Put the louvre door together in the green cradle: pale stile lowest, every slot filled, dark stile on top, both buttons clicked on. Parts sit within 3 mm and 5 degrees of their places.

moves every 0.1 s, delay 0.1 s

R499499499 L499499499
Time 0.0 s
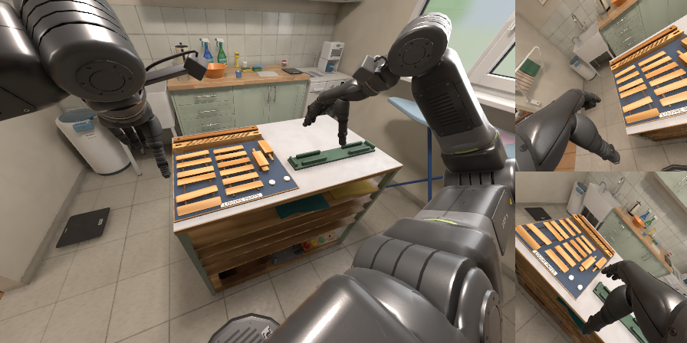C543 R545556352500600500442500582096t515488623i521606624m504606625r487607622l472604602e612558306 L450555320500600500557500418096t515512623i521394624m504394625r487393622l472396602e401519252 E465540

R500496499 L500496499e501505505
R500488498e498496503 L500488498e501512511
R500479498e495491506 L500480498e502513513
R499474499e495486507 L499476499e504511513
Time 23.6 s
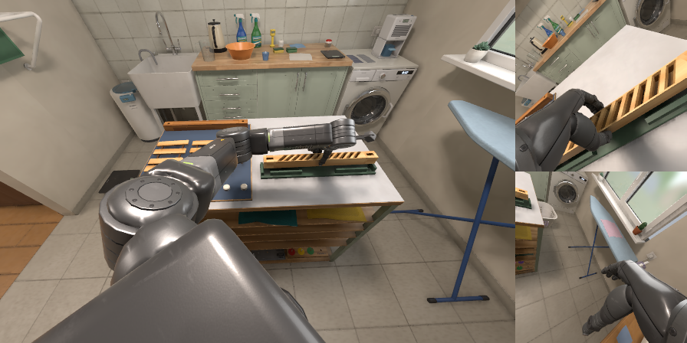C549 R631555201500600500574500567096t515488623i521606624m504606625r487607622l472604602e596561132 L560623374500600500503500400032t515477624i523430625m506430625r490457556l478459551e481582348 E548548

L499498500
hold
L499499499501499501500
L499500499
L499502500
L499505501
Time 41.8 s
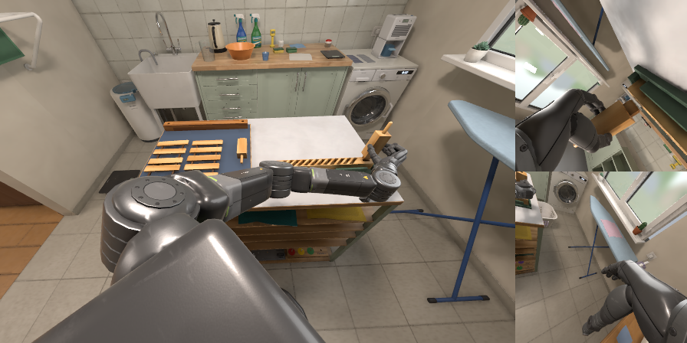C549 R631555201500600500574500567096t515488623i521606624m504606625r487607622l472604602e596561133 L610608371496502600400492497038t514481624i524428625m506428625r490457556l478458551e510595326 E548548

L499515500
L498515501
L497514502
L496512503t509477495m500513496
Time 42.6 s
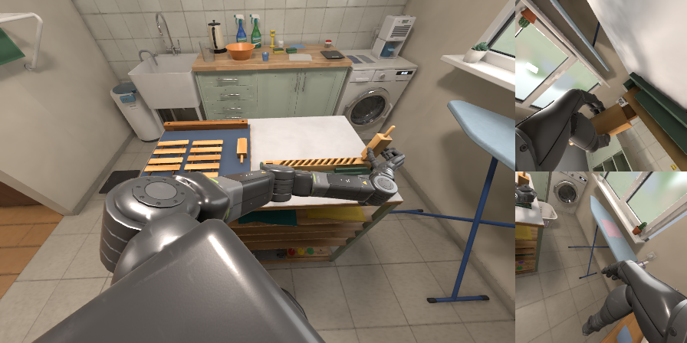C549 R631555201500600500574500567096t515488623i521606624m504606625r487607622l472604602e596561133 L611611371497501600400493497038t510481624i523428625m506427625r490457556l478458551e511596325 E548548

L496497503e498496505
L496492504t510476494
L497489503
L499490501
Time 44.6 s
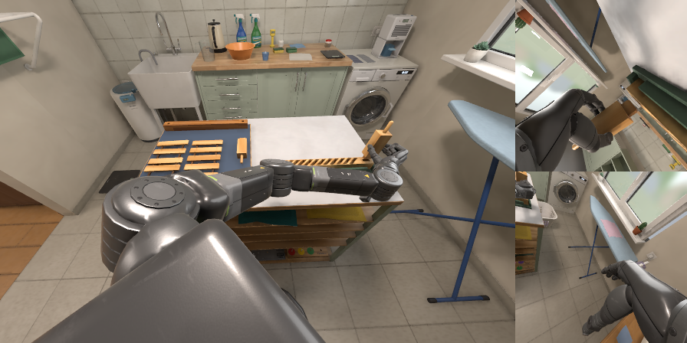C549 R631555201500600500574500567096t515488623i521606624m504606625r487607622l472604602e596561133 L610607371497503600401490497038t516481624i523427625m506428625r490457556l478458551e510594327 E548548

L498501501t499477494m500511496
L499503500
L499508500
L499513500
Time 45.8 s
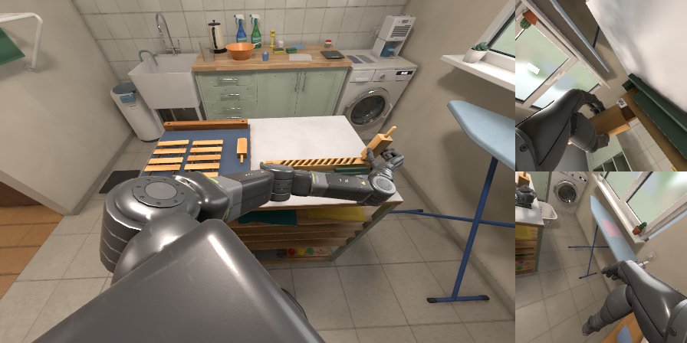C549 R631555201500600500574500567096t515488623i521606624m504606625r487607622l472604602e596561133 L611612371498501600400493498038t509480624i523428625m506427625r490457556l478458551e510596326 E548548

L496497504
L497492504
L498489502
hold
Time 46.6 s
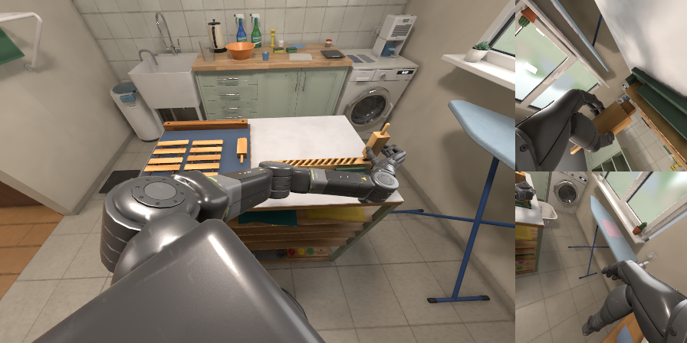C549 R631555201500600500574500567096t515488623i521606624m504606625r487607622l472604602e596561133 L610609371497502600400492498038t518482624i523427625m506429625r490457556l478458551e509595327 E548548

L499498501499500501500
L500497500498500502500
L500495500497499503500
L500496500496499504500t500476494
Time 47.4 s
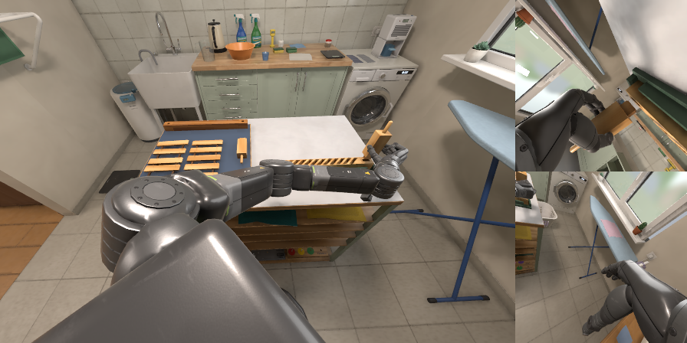C549 R631555201500600500574500567096t515488623i521606624m504606625r487607622l472604602e596561133 L610608371497508600401487498038t516481624i523427625m506429625r490457556l478458551e510594327 E548548

L499499500
hold
L498499500501500498500
L498500501501500497500
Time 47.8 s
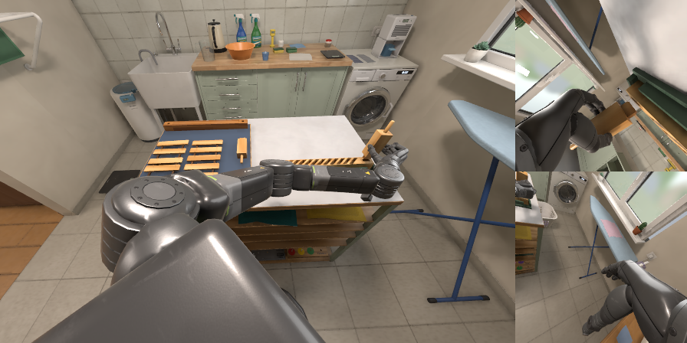C549 R631555201500600500574500567096t515488623i521606624m504606625r487607622l472604602e596561133 L610607371497508600401488498038t514481624i524428625m506428625r490457556l478458551e510594327 E548548

L498502501
L498504501
L498509500
L499513500
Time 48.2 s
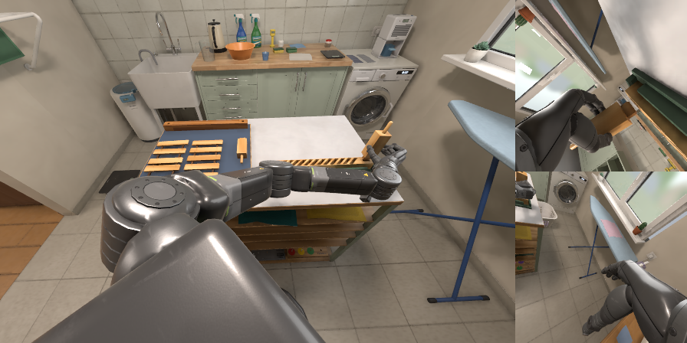C549 R631555201500600500574500567096t515488623i521606624m504606625r487607622l472604602e596561133 L610610372497507600401489498038t514481624i524428625m506428625r490457556l478458551e510595327 E548548

L499515500
L498515500
L497514501t507477495m500512496
hold
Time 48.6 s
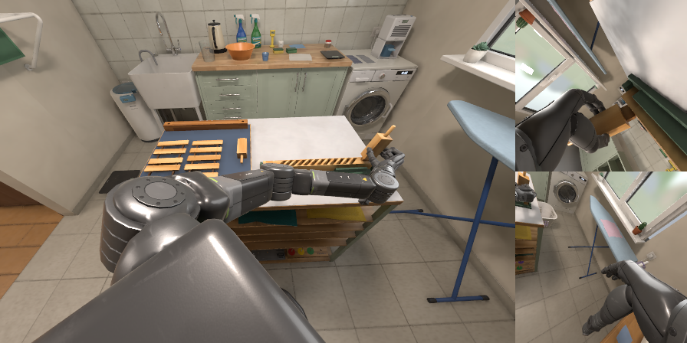C549 R631555201500600500574500567096t515488623i521606624m504606625r487607622l472604602e596561133 L611613371498506600400490498038t508480623i523428625m505426625r490457556l478458551e510596326 E548548

L495510504499499501500t512477495i499512498m501514496
hold
Lt513477495
L496505504
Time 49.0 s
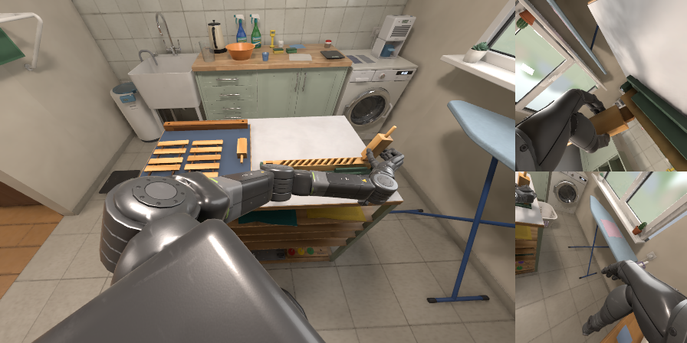C549 R631555201500600500574500567096t515488623i521606624m504606625r487607622l472604602e596561133 L611613371498506600400490498038t510480624i523428625m507427625r490457556l478458551e510596325 E548548

L496499504e500496504
L496493504
L497489503
L499489501i498512497m499511496
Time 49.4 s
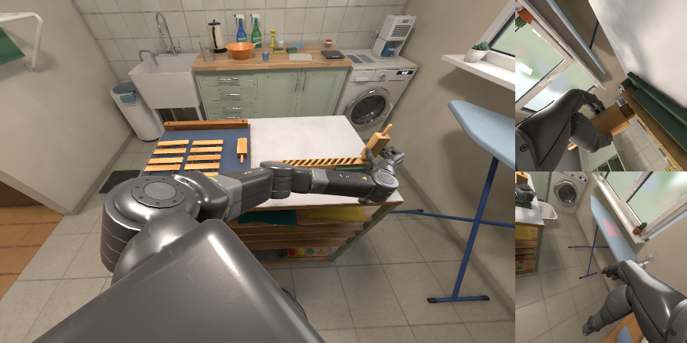C549 R631555201500600500574500567096t515488623i521606624m504606625r487607622l472604602e596561133 L610611371497507600401489498039t518482624i524427626m507429625r490457556l478458551e510595327 E548548

hold
L499496499t500475494
hold
hold
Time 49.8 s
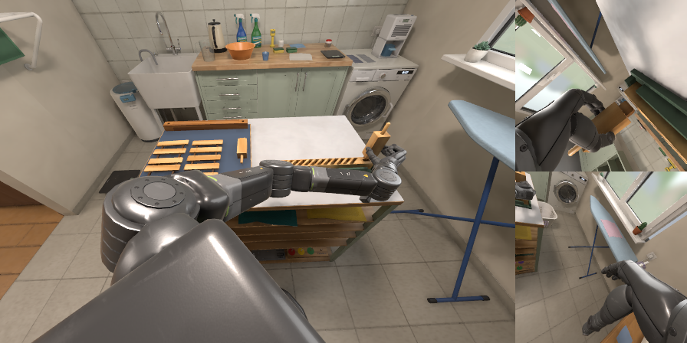C549 R631555201500600500574500567096t515488623i521606624m504606625r487607622l472604602e596561133 L610609371497507600401489498038t519482624i522427625m507429625r490457556l478458551e510594327 E548548

L499499501499500501500t499475494
L500500500498500502500
L501500499498500503500
L501500499498500503500
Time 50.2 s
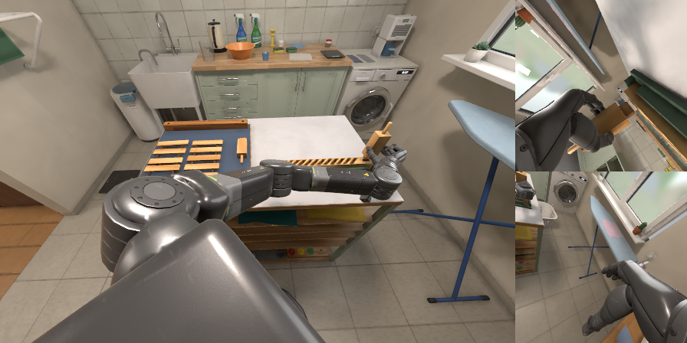C549 R631555201500600500574500567096t515488623i521606624m504606625r487607622l472604602e596561133 L610609371497509600401487498038t517482624i522427625m507429625r490457556l478458551e510594327 E548548

Lt499476494i500512498
L499498500
hold
hold
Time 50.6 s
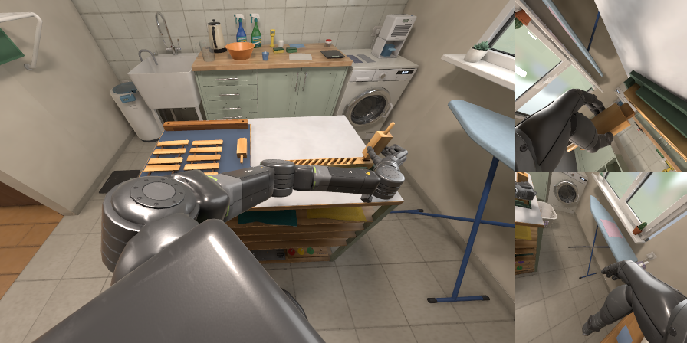C549 R631555201499600500574500567096t515488623i521606624m504606625r487607622l472604602e596561133 L610609371496510599401485498039t515481624i523427626m507428625r490457556l478458551e511594327 E548548

hold
L499500500500500499500
L499501501500500498500
L500501501499500497500
L500501500499500497500
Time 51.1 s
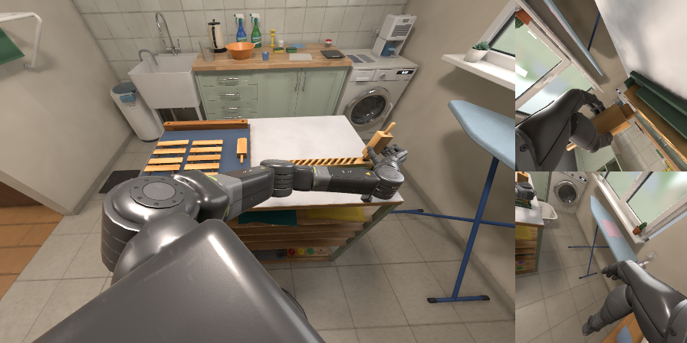C549 R631555201500600500574500567096t515488623i521606624m504606625r487607622l472604602e596561133 L610610371497510599401487498039t515481624i523427626m507428625r490457556l478458551e511594327 E548548

L499500500
L498500500500500499500
hold
hold
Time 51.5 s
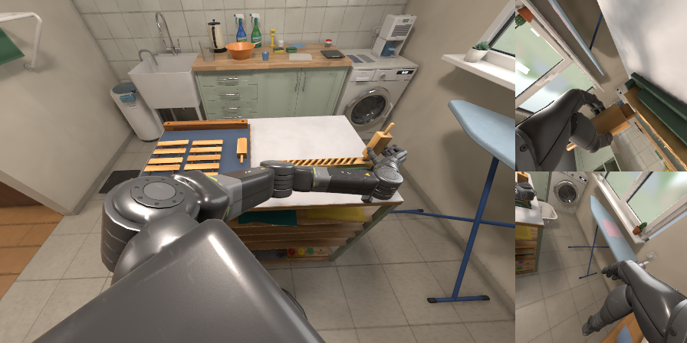C549 R631555201500600500574500567096t515488623i521606624m504606625r487607622l472604602e596561133 L611610371497511599401489498039t515481624i523427626m507428625r490457556l478458551e511594326 E548548

hold
L500500501
L501500501499500500500
L501501500
L499502500
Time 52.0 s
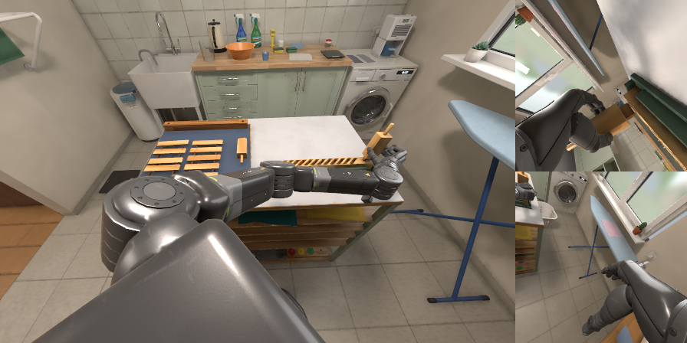C549 R631555201500600500574500567096t515488623i521606624m504606625r487607622l472604602e596561133 L611611371497512599401489498039t515481624i523427626m507428625r490457556l478458551e511594326 E548548

L498504500
L498504500
L499504500500500499500
L499503500
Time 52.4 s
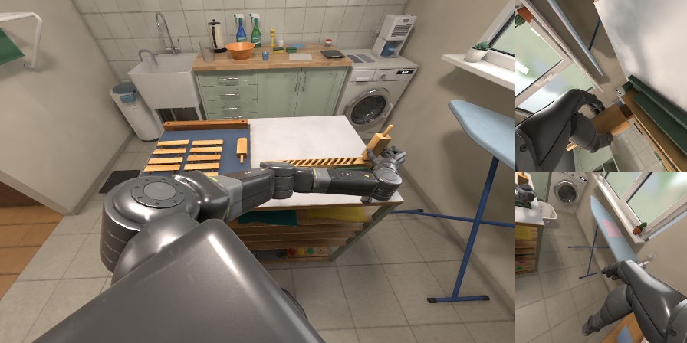C549 R631555201500600500574500567096t515488623i521606624m504606625r487607622l472604602e596561133 L611613371497512599401489498039t515481624i523427626m507428625r490457556l478458551e511595325 E548548

L498502500
hold
hold
hold
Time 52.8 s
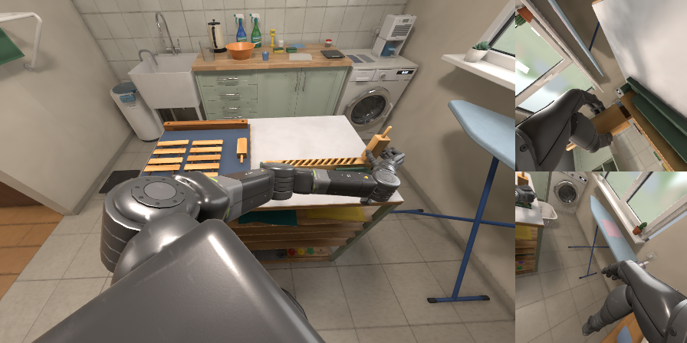C549 R631555201500600500574500567096t515488623i521606624m504606625r487607622l472604602e596561133 L611614371497512599401490498039t515481624i523427626m507428625r490457556l478458551e511595325 E548548

L498501500500500498500
L497503500499500497500
L496505500499500496500
L497504501500500497500
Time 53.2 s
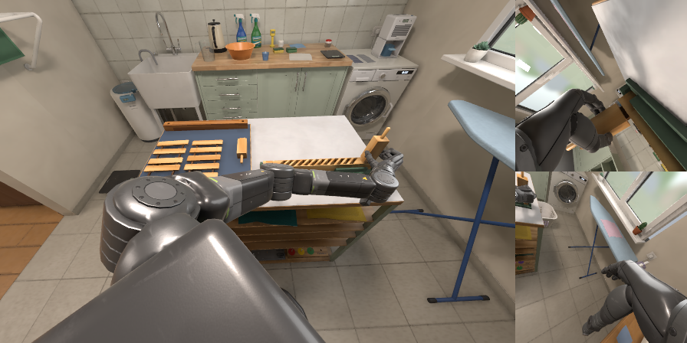C549 R631555201499600500574500567096t515488623i521606624m504606625r487607622l472604602e596561133 L610615371497513599400493498039t515481624i523427626m507428625r490457556l478458551e510596325 E548548

L497504500500500498500
L498503500
L498501500500500499500
hold
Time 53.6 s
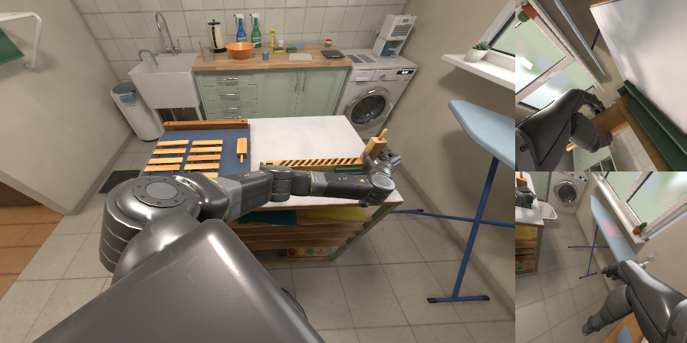C549 R631555201500600500574500567096t515488623i521606624m504606625r487607622l472604602e596561133 L610616371498513599400495498039t515481624i523427626m507428625r490457556l478458551e509597325 E548548

hold
L499500500t501482496i499509498m499508498
Lt500494499i500503499m500503499
Lt500501500i500499500m500499500
L498500500t500501500i500499500
Lt500502500i500498500m500498500
Lt500502500i500498500m500498500
Lt500505500i500494500m500495500r500501501l500501501
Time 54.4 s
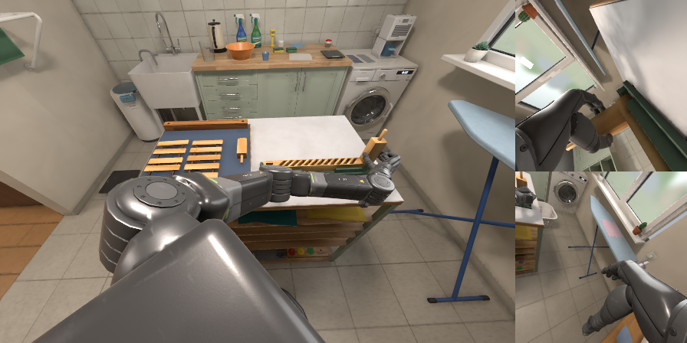C549 R631555201500600500574500567096t515488623i521606624m504606625r487607622l472604602e596561133 L610617371498513599400495498044t515484624i523425626m507425625r490457556l478458551e509597325 E548548

L499499499t500503500i500495500m500495500r500501502
L500497491i500497500r500502506l501502505
L500495481r500501504l501501504
L499493475499498499500t501499500r500503504l501501506
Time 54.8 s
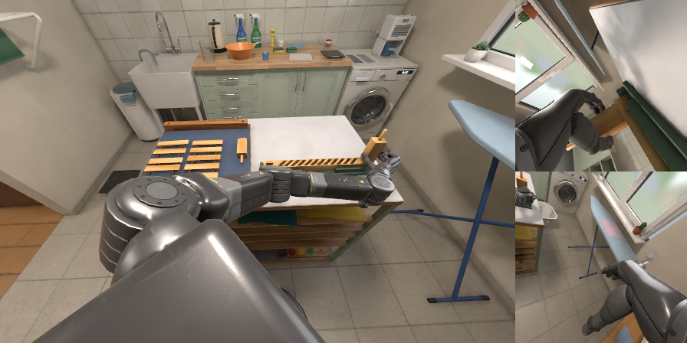C549 R631555201500600500574500567096t515488623i521606624m504606625r487607622l472604602e596561133 L610617369498513599400495498052t514487624i523420626m507420625r490459560l478460554e510598324 E548548

L497492475498497498500r500501505l500501504
L497493484l500501504
Lr500499503l500500502
hold
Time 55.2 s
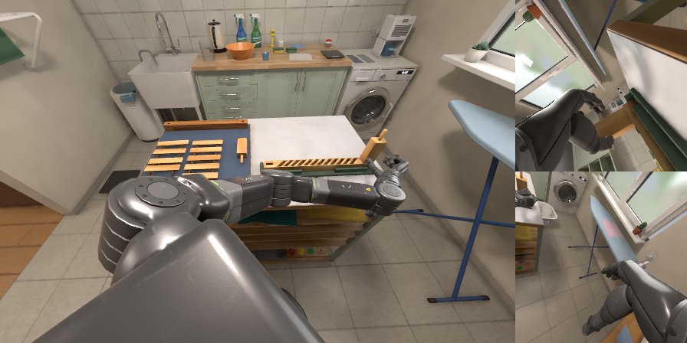C549 R631555201499600500574500567096t515488623i521606624m504606625r487607622l472604602e596561133 L609614361496514599400497496051t515486624i523420626m507420625r490460565l478461559e510599322 E548548

L499499501
hold
L499499500500500499500
L498498499500499499500t500497500i500503500m500503500
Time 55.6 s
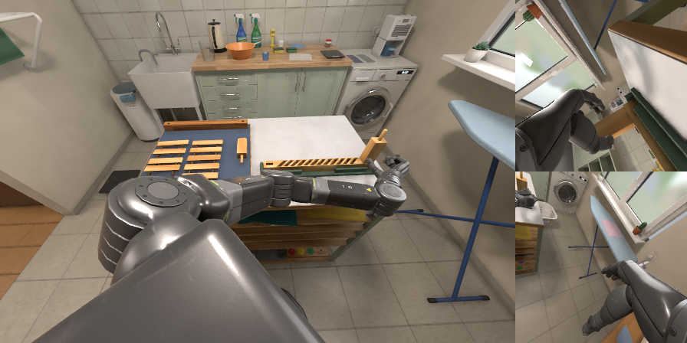C549 R631555201500600500574500567096t515488623i521606624m504606625r487607622l472604602e596561133 L609614361495514599400497496051t515486624i523420626m507420625r490460566l478461560e510599322 E548548

L489495495498497497500t500495500i500505500m500505500
L477491491496494495500i500505500e489506505
L461490494493491493500t500498500i500501500m500501500
L449490500492489491500t500491499i500505499m499504499r500500499l500500499
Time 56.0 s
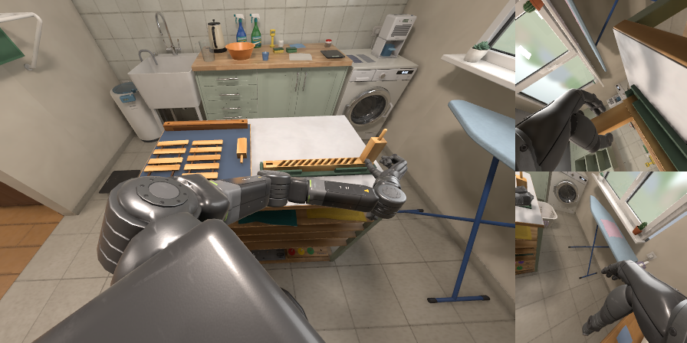C549 R631555201499600500574500567096t515488623i521606624m504606625r487607622l472604602e596561133 L601612358489520597401503489042t515482624i523425626m507425625r490460566l478461560e505602324 E548548

L442492508491487489500t500499500i500501500m500501500r500500501l501500500
L440494513491486489500t500492499i500506499m500505499r500500499l501500499
L440496516491486489500t500503500i500499500m500500501r500500501l500501500
L441498518490486489500e462507510
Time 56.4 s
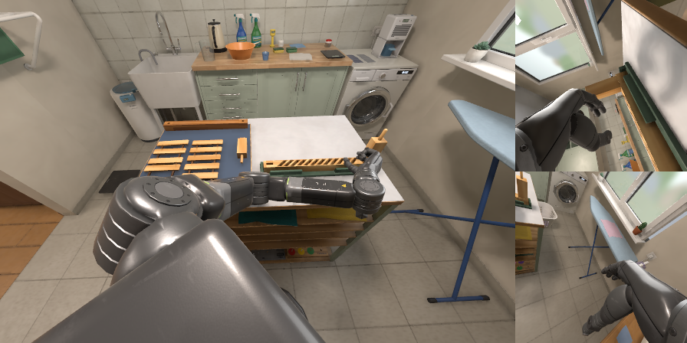C549 R631554201500600500574500567096t515488623i521606624m504606625r487607622l472604602e596561133 L578610362477535591405515471033t515476624i523429625m506428625r490460565l479461559e491607328 E548548

L441499520490486489500l500500501
L441499522490486490500m500499500
L441500522491486490500
L442500523491486489500
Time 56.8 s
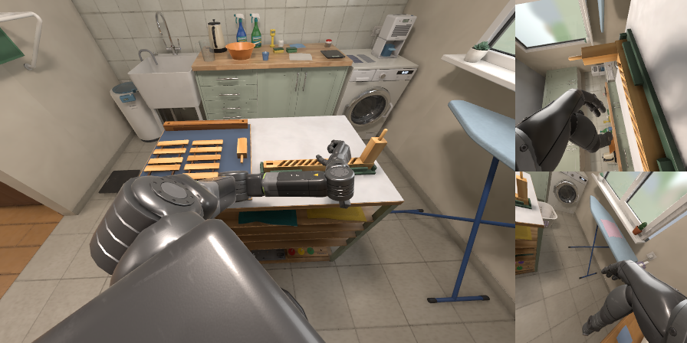C549 R631554201500600500574500567096t515488623i521606624m504606625r487607622l472604602e596561133 L555610370468550580415523452039t515480624i523426625m506426626r490460566l479461560e475609331 E548548

L443500523491486489500e459498505
L443501524490486489500e458495505
L444501524490487490500
L443502525490486490500
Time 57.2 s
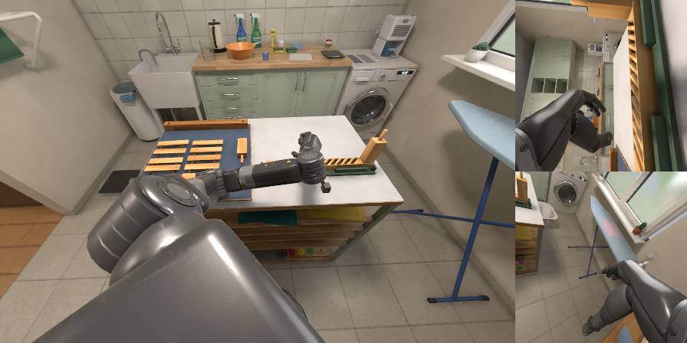C549 R631555201500600500574500567096t515488623i521606624m504606625r487607622l472604602e596561133 L533612378463566566430527434039t515480624i523426625m506426625r490460566l479461560e458608333 E548548

L443502526491486490500
L443503526491486489500
L443504526491487489500
L443504526490487489500e456484496
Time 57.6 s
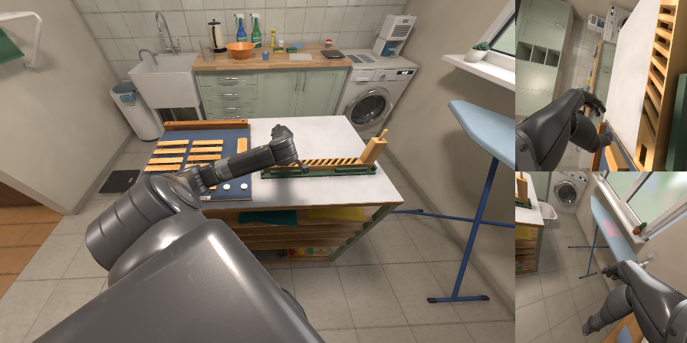C549 R631555201500600500574500567096t515488623i521606624m504606625r487607622l472604602e596561133 L510613388463579550447526419039t515480624i523426625m506426625r490460566l479461560e441604332 E548548

L444504526490487490500e459482495
L444504527491487490500
L443505527491487490500
L444506527491487489500
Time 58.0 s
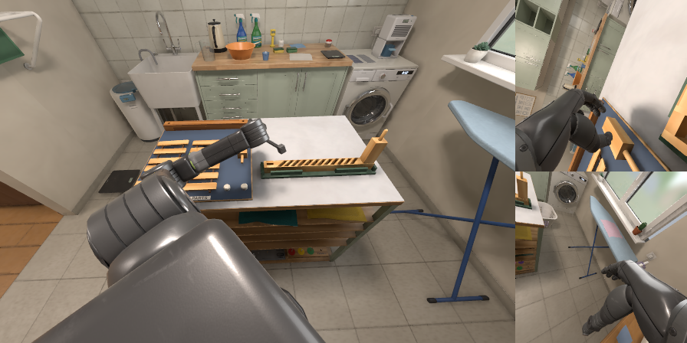C549 R631554201500600500574500567096t515488623i521606624m504606625r487607622l472604602e596561133 L488616397468589532466521408039t515480624i523426625m506426625r490460566l479461560e425598329 E548548

L444507527491486489500
L444507527491486490500
L444508527490487490500
L445510527491487490500
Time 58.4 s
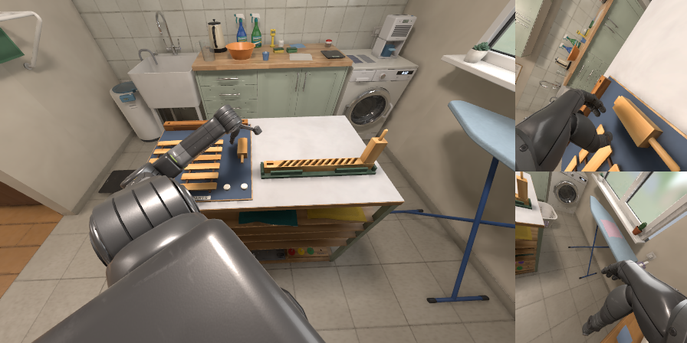C549 R631554201500600500574500567096t515488623i521606624m504606625r487607622l472604602e597561133 L466619407478596515486512402039t515480624i523426625m506426625r490460566l479461560e418597324 E548548

L446512526491487490500
L449514524492488491500
L459514519495492494500
L472512513498496497500
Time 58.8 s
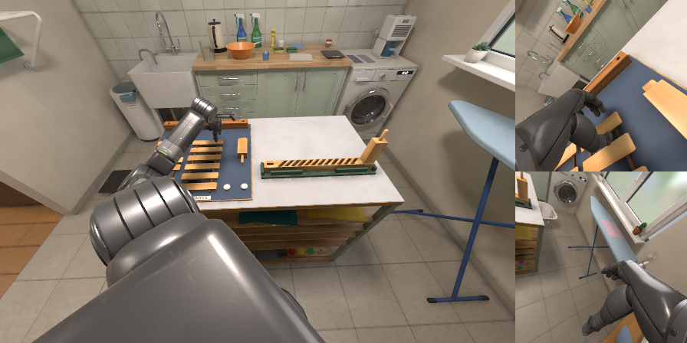C549 R631554201500600500574500567096t515488623i521606624m504606625r487607622l472604602e597561132 L446625416489599501503501400039t515480624i523426625m506426625r490460566l479461560e418596323 E548548

L486507506
hold
L501500500500500501500
hold
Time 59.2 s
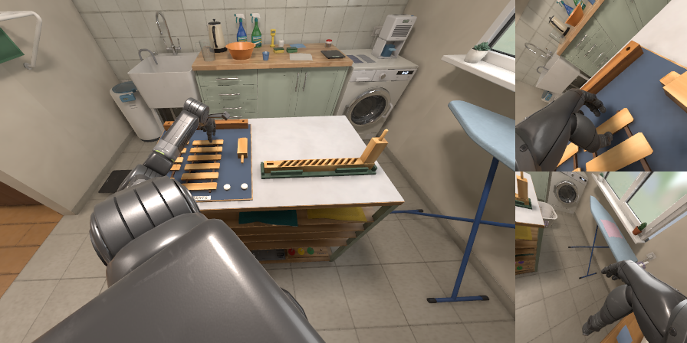C549 R631554201500600500574500567096t515488623i521606624m504606625r487607622l472604602e597561133 L443627418490600501503501400039t515480624i523426625m506426625r490460566l479461560e418597323 E548548

hold
L502507500
L502514500
L502517500
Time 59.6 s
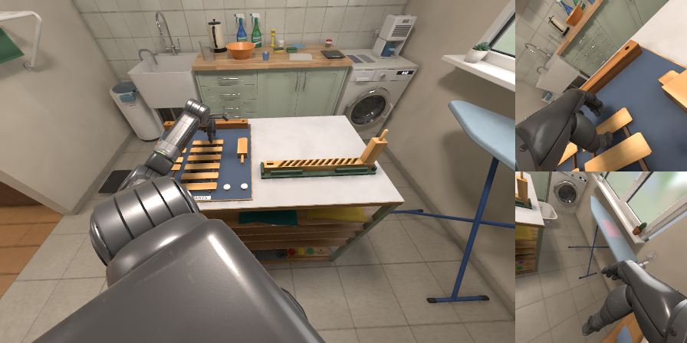C549 R631554201500600500574500567096t515488623i521606624m504606625r487607622l472604602e597561133 L443629418490599501503501400039t515480624i523426625m506426625r490460566l479461560e418598323 E548548

L502515501
L502509500
L501503500
hold
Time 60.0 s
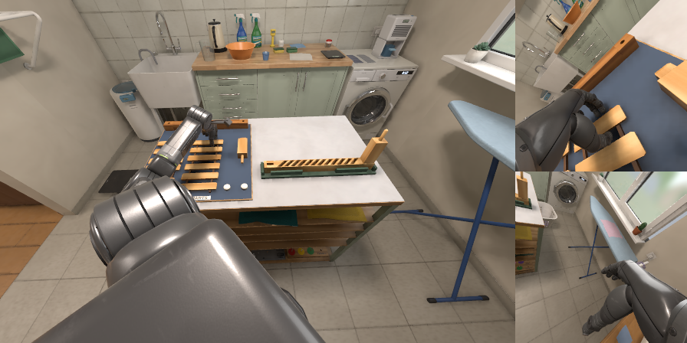C549 R631554201500600500574500567096t515488623i521606624m504606625r487607622l472604602e597561132 L443633418490599501503501400039t515480624i523426625m506426625r490460566l479461560e419599322 E548548

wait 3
L501500500
L502501500
L503501500
hold
hold
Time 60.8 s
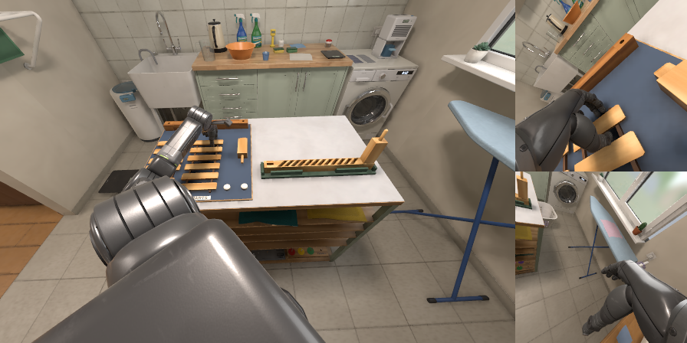C549 R631554201500600500574500567096t515488623i521606624m504606625r487607622l472604602e597561133 L444634417490599501503501400039t515480624i523426625m506426625r490460566l479461560e419599322 E548548

hold
Lt500496501i500504501m500505500
hold
Lt500496500i500505500m500505500
Lt500495500i500507500m500506500
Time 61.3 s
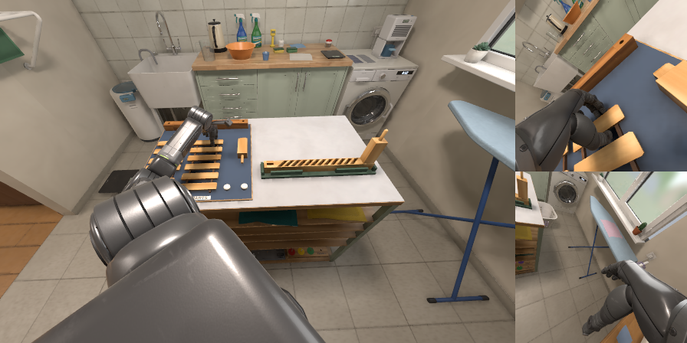C549 R631554201500600500574500567096t515488623i521606624m504606625r487607622l472604602e597561133 L444634417490599501503501400031t515477625i523430626m506431626r490460566l479461560e419599322 E548548

Lt500495500i500507500
Lt500497499i500502499m500501499
Lt501488497i499504498m500504498r500500498l500500498
Lt502479494i499508497m500508496r500500497
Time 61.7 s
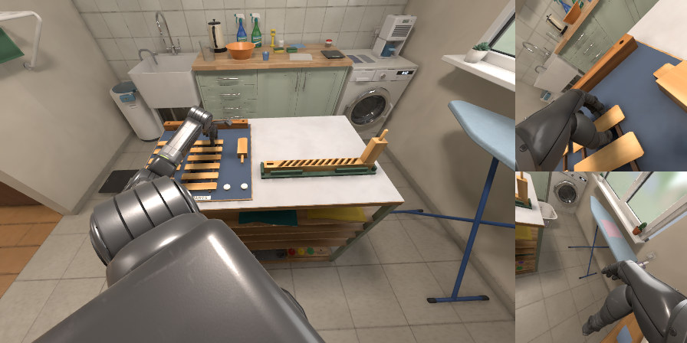C549 R631554201500600500574500567096t515488623i521606624m504606625r487607622l472604602e597561133 L444634417490599501503501400029t515476625i524433626m506432625r490460566l479461560e419599322 E548548

L501496500t502476493i499511497m499511496l501500497
L503487500r500500497
L509477499499502497500i498512497m499512496r500500497l501499497
L522470496497504492500
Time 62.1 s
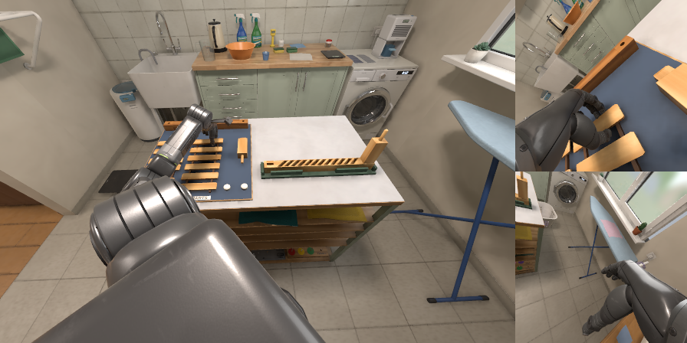C549 R631554201500600500574500567096t515488623i521606624m504606625r487607622l472604602e597561132 L445629417491600500503501400027t516474624i524433625m506433625r490460562l479460556e419598323 E548548

L534467494495505488500m500511496r500500497l500500498e504490512
L544468492494506485500l500500498e508492514
L548472492494506485500r500500497l500500498e511494514
L551476491494507484500
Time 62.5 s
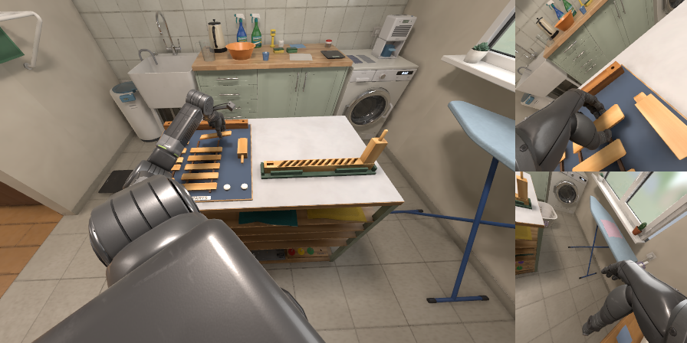C549 R631554201500600500574500567096t515488623i521606624m504606625r487607622l472604602e597561133 L461618414509599493494494400027t516475624i523433625m506433625r491460559l479460553e421595328 E548548

L551478492494507484500r499499498l500499498
L552480491494507484500
L552482491494506484500
L552484491494506484500r500499499l500499499
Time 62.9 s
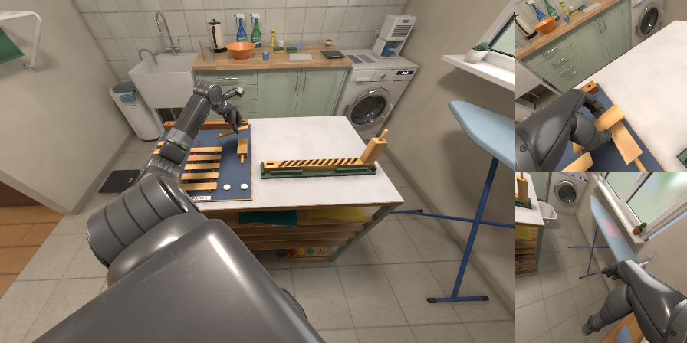C549 R631554201500600500574500567096t515488623i521606624m504606625r487607622l472604602e597561132 L482609410529594484483488402027t516475624i523433625m506433625r490459557l479459552e429596333 E548548

L553485491494507484500
L554486491494507484500
L554487491494506484500t501477493r500498499
L554489490494506484500
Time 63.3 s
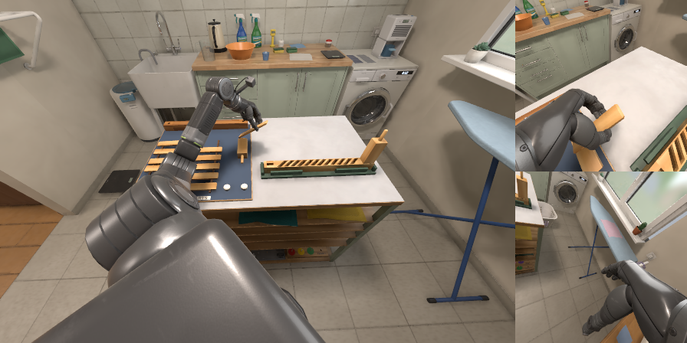C549 R631555201500600500574500567096t515488623i521606624m504606625r487607622l472604602e596561132 L504604405546584473472485405027t515475624i523433625m506433625r490458556l478458551e440598337 E548548

L554490489494507484500
L554491490494506484500
L555491490494506484500
L555492489494506484500
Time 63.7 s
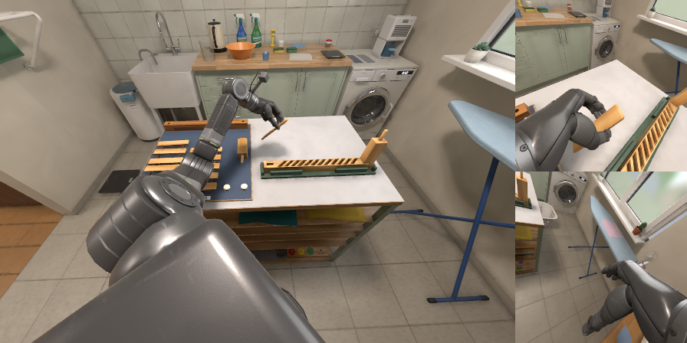C549 R631555201500600500574500567096t515488623i521606624m504606625r487607622l472604602e596561132 L526599401560570461460484410026t515475624i523433625m506433625r490457556l478458551e453601338 E548548

L554494488495506485500
L554495487494506484500
L554496487494506484500
L554496487494507484500
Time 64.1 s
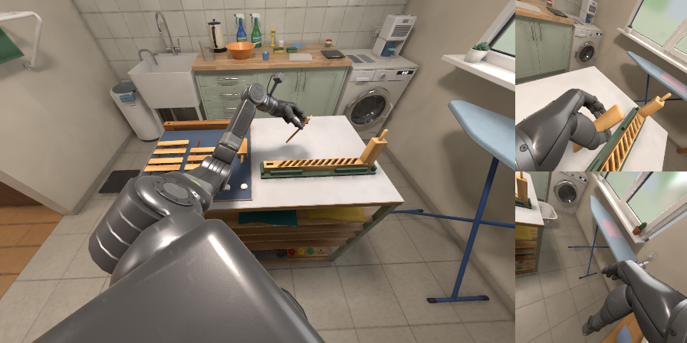C549 R631555201500600500574500567096t515488623i521606624m504606625r487607622l472604602e596561132 L548597395569552450449487415026t515475624i523433625m506433625r490457556l478458551e468604337 E548548

L554498486495506485500
L554499485495506485500
L555501483494506484500
L554502483494506484500
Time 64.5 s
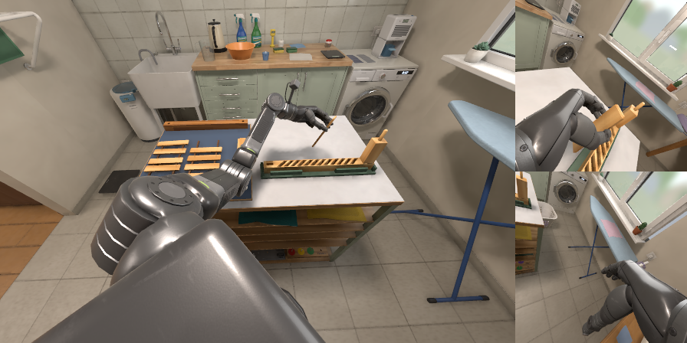C549 R631555201500600500574500567096t515488623i521606624m504606625r487607622l472604602e596561132 L570596389573532440439492421026t515475624i523433625m506433625r490457556l478458551e483604334 E548548

L552505481494506485500
L550508479495505485500
L543510479496504488500
L532510481497503493500
